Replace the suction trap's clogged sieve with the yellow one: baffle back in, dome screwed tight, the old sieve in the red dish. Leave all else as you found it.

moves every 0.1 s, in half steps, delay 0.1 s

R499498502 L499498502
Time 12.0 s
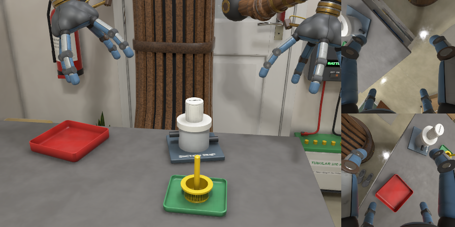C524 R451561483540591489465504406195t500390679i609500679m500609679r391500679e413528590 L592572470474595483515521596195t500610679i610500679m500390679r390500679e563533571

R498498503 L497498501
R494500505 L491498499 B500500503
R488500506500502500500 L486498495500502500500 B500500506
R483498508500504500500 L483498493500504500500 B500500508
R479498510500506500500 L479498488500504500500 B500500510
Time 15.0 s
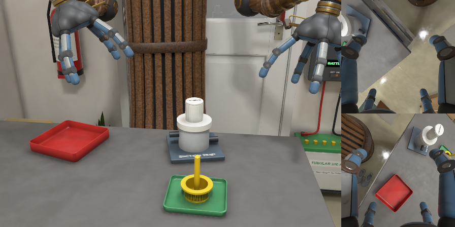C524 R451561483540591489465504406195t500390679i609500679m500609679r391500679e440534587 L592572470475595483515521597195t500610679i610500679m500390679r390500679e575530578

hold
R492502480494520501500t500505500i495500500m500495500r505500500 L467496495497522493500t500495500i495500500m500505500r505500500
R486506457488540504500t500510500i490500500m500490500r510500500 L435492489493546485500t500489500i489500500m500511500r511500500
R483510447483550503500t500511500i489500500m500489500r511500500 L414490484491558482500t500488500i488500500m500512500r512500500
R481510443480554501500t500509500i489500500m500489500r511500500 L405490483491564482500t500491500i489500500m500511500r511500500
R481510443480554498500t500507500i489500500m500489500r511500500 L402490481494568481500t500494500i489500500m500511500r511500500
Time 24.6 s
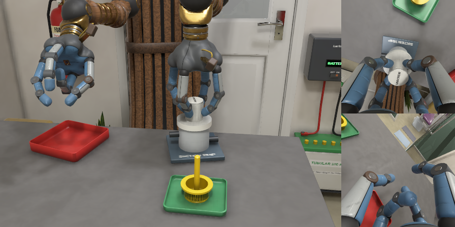C524 R436569438497558419400500503030t500476679i559500679m500525679r526500614e461533597 L517583455500600500450500413038t500529678i529500678m500472678r471500678e540520558

hold
Lt501470482i457500470r542502470
L501498503500500500500
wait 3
L501496503500504500500t501473484i460500474m499540474r539501474
L499496502500508500500t500487494i480500490m500520490r519501490
L498496503500508500500t500501500i500500501m501500500r501500500
L498496503500508500500i501500500m500499500r499500500
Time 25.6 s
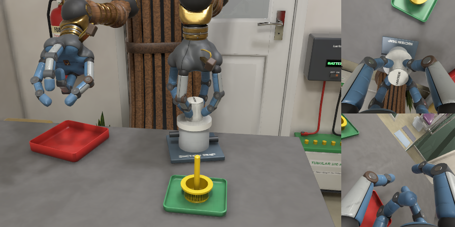C524 R436569438497558419400500503030t500476679i559500679m500525679r526500614e461533597 L517583455500600500447500415039t500530678i529500679m500471679r471500678e540520558

L501496503500512500500t500501500i501500500m500499500r499500500
L501498503500520500500t500501499i501500498m500499499r498500499
L501498503500538500500t500503499i502501499m500497499r497500499
L502498501502556501500t500505500i505501499m500494499r494500500
L502498501502576501500t500505501i505501500m500494500
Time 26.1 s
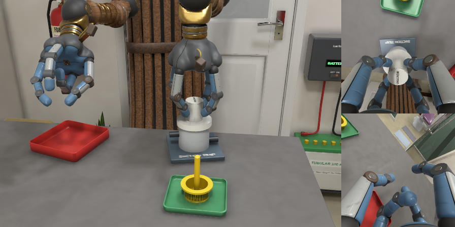C524 R436569438497558419400500503030t500476679i559500679m500525679r526500614e461533597 L517583456501600500428500430046t500534678i533500679m500468678r468500678e541521557

L502498501500592500500t500502501m500496501
L501498503500596500500i501500501
L502498504499596502500
L502498504499598502500i499500500
L502498501500598500500
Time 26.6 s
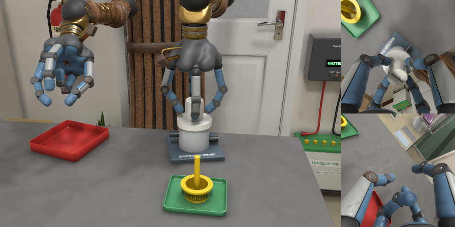C524 R436569438497558419400500503030t500476679i559500679m500525679r526500614e461533597 L517583456500600500401500511054t500537679i537500679m500463679r463500679e545521556

L502498501500596500500
L502498501500596500500
L501498503502598501500
L502498501502598501500
L502498501500596500500
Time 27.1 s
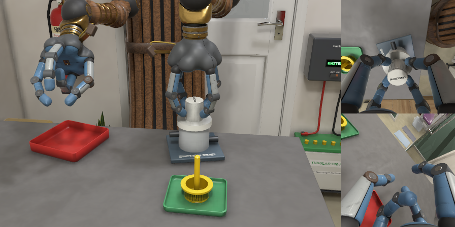C524 R436569438497558419400500503030t500476679i559500679m500525679r526500614e461533597 L517583456500600500450500587054t500537679i537500679m500463679r463500679e549521555

L501498503500596500500
L501498503500596500500
L502500501500598500500
L502500501500598500500
L501498503500596500500
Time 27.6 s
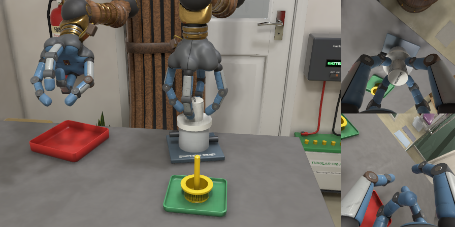C524 R436569438497558419400500503030t500476679i559500679m500525679r526500614e461533597 L517583455500600500541500591054t500537679i537500679m500463679r463500679e553520553

L501498503500596500500
L501498503500596500500
L501498503500586500500
L502498501500574500500
L502498501500556500500
